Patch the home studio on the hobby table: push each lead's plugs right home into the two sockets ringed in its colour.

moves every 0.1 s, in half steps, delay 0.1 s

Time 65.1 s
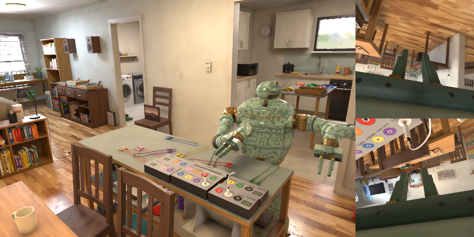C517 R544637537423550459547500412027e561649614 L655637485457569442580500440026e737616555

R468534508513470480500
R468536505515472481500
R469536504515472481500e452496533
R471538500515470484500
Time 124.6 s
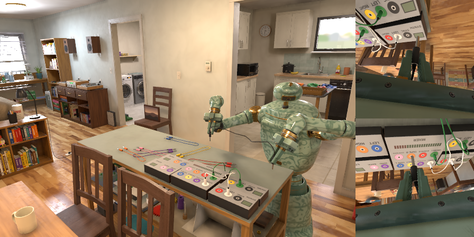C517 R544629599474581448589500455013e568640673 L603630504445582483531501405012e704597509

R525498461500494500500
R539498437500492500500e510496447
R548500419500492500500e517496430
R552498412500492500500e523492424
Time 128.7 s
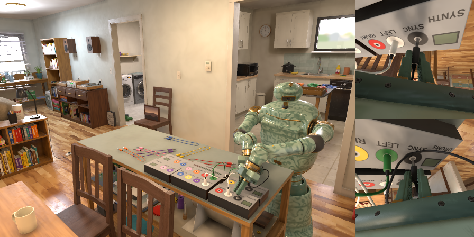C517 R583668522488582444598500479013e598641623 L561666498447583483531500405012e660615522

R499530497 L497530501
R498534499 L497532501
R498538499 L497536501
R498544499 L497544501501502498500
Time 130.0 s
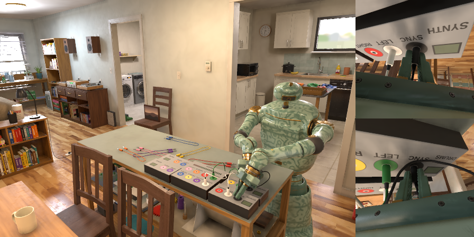C517 R583674522487581442598501479013e599645624 L561671498447583483531500405012e660618522

hold
R502494504
hold
hold
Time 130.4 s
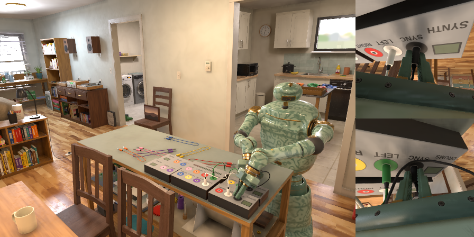C517 R583674522488582444598501479013e599644623 L561671498447583484530501405012e660618521

R502496504
R503498502501500498514 L503498502498500499515
hold
hold
hold
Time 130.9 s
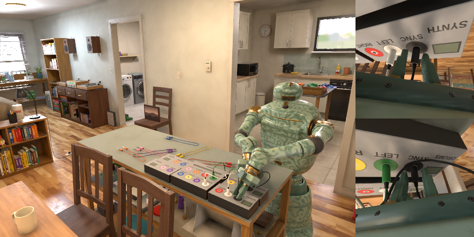C517 R584673522488582444598500479027e599644623 L561670498448583483531500405027e660618522

hold
hold
R502496504 L502496501
R503482514 L511482505
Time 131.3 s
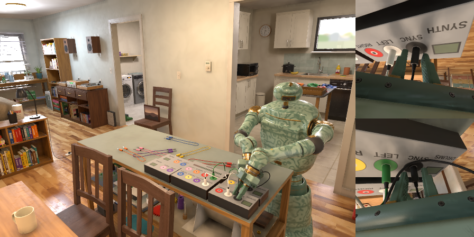C517 R584673522488582444598500479027e599644623 L561671498448584483530500405027e660618522

R505466525 L522464510
R508444539 L537444512e541456477
R511430550 L547430516e550448475
R512422555 L551422516e553450477
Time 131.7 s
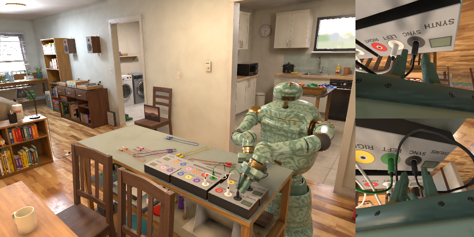C517 R585664528488582444598500479027e595644626 L567662500448583483530499405027e666612518

R511422553500500500500 L551424516e550454482
R512422551 L551422516
R512428551 L550428515
R508444539 L539444513
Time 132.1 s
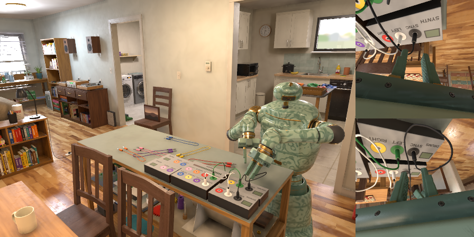C517 R588648539488582443598500479027e589642631 L578645503447583483530499405027e677602514

R505464525 L525462509
R503482514 L511482505
L503494502
hold
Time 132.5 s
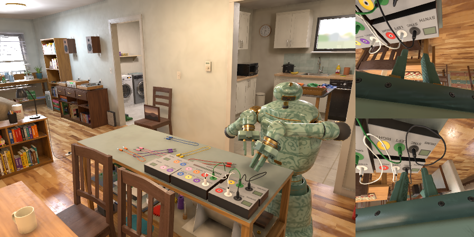C517 R588641544488582444598500479027e585638634 L582638505448583483530499405027e683598513

hold
L502498501
hold
B500497501
B499492503
B498486505
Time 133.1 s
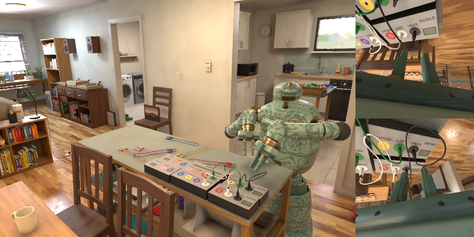C517 R588641544488582444598500479027e585638634 L582638505448584483530500405027e683597513

L500498504500498500500 B498481507
B498475510
L500498500500500500500 B497470512
B496465514
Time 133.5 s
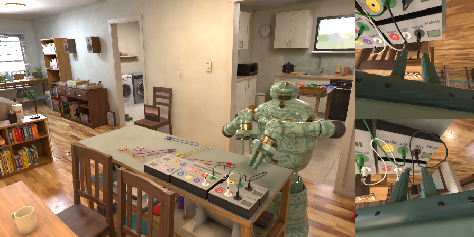C517 R587641550489582444598500482027e582638639 L582638510448584481533500406027e682597520

B496460515
B496455517
B495451519
B495447520
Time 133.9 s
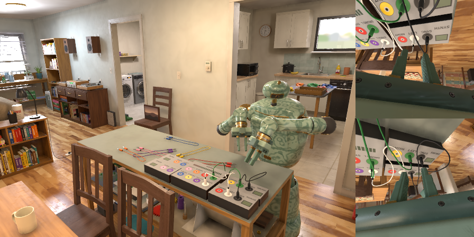C517 R583641561492582443599500486027e574638648 L580638521449584479538500407027e680597535

B495443522
B495440523
B494438524
B494435525
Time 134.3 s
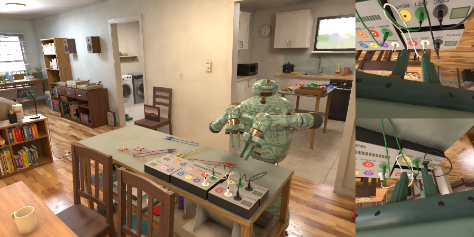C517 R577641575496582443600500493027e563638662 L577638535451584476544500410027e676597555

L501498503 B494432526
B494430527
B494429527
B494430527
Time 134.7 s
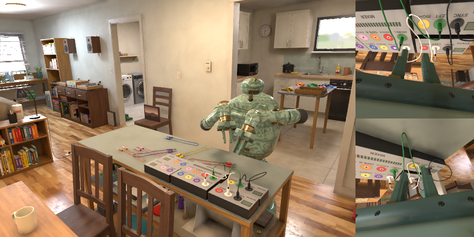C517 R569641592501582443600500501027e548638677 L572638552453584472551500414027e669597579

B494429527
B493429527
B493429527
B494431527
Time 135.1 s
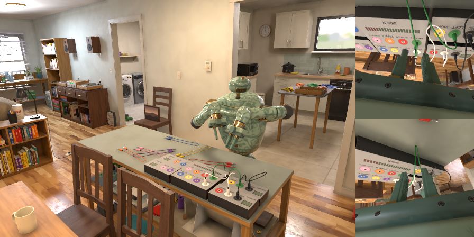C517 R559641609506582443600500509027e531638691 L565638569455584468558500419027e660597604

B494431527
B494434525
B494437524
B495439523
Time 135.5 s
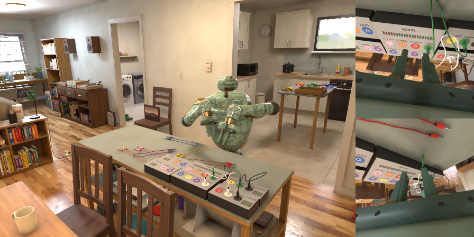C517 R548641624510582443599500517027e514638704 L558638585458584464564500423027e649597628

B495442522
B495446521
B495450519
B496454518
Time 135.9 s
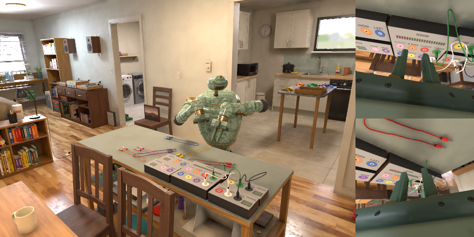C517 R539641635514582444597500524027e499638714 L550638597461584462569500428027e639597647

B496459516
B496464514
B497469512
B497474510
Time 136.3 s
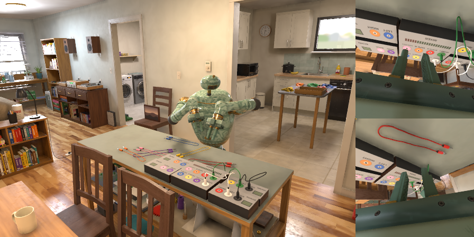C517 R531641643516582445596500528027e487638720 L545638606462584460572500431027e630597660

B498479508
B498484506
B499490504
hold
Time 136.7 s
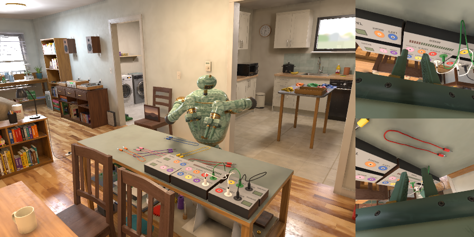C517 R528641647518582445595500530027e481638723 L542638610463584459574500433027e625597667

hold
hold
hold
hold
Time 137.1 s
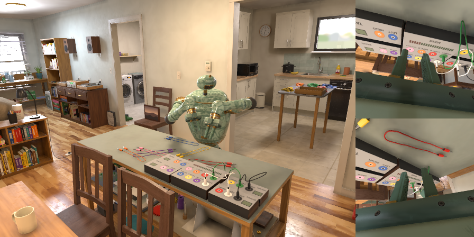C517 R528641647518582445595500531027e480638723 L542638610463584459574500433027e625597667

R493482515496500500500 L501498503505504496500
R486464529492500497500 L504494505511510490500
R476442544489500495500 L505486508514516485500
R470428557488500497500 L508480510517520480500
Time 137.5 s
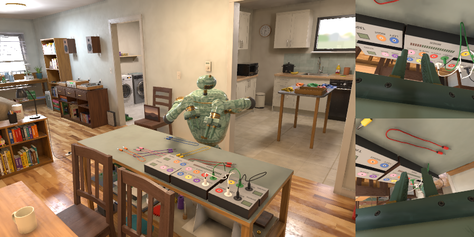C517 R526636651519579442595500530027e477637724 L542638610465587466571500429027e623597667

R469422563488500497500 L510478511519522479500
R471424560488500497500 L512476510518522476500
R477442547489500498500e466478516 L517478511516522475500
R485462531492498497500 L517482511516522475500
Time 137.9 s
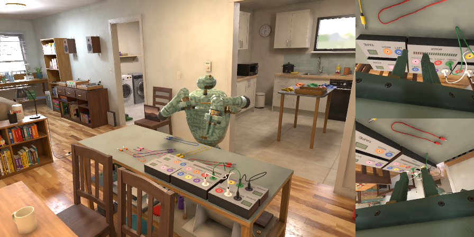C517 R519620663520573434595500530027e466631729 L545633612476596483557500418027e614595667

R493482515 L518488509516522475500
L518490509515522474500
L520496510511522472500e435514508
R502498501 L521500511511522472500e432520509
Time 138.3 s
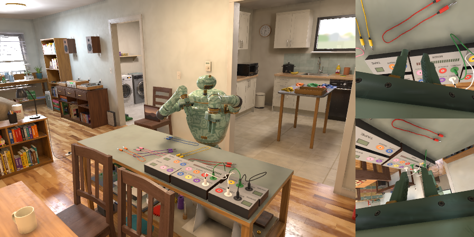C517 R518617666522571433595500531027e463630730 L548631614493600497542500409027e600594669

L522508510511522472500
L521514509508522472500
L522518507507522471500
L524524506506522468500
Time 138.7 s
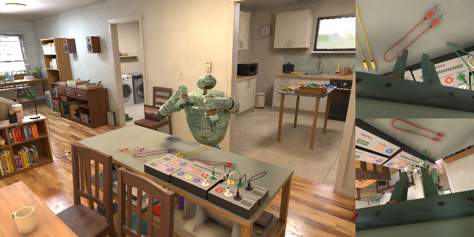C517 R518617666522571433595500531027e463630730 L553633616513599504526500403027e587598671

L522530507505522470500
L523534505505522470500
L526540505502522471500
L523548505502522471500
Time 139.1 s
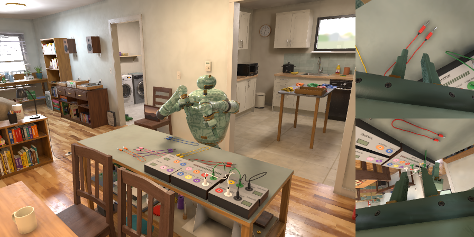C517 R518617666522571433595500531027e463630730 L558640617536593503509500400027e581602672

L524552504501522469500
L521556501500522471500
L522560500500522471500e510526492
L522564500497522472500e508526491
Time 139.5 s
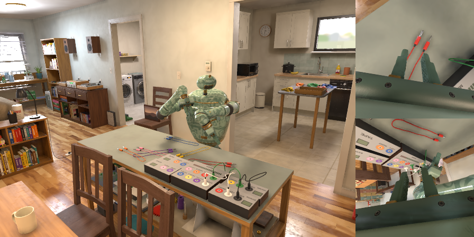C517 R518617666522571433595500531027e463630730 L563652617556583496492500400027e585608669

L520564499495522471500e506530494
L520566499495522471500
L519564496494522472500
L518558495492522476500
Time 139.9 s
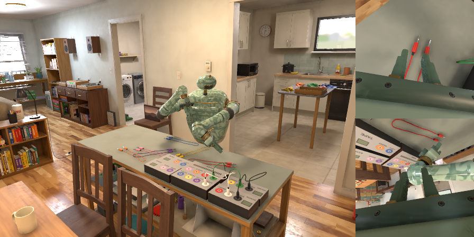C517 R518617666522571433595500531027e463630730 L567667616571568482476500403027e586615667

L514538497493516481500
L508522498496510488500
L503508499499506494500
hold
